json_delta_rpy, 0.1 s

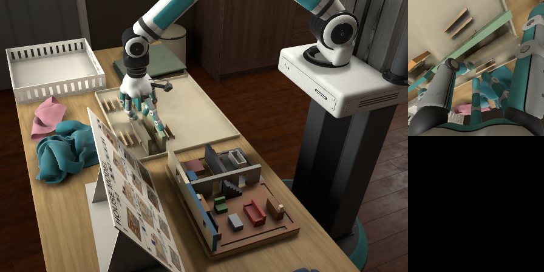R 642 -153 111, 0 -7 -100, 100 3 0, 24, tips 0 -20 147, 112 -36 130, 12 16 147, -12 16 146, -112 -36 130. Base. Camera 920 954 867, -34 -73 -60, -92 40 3

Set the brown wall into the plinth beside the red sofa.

{"arm": {"position": {"x": 0.0, "y": 0.0, "z": -3.0}}}
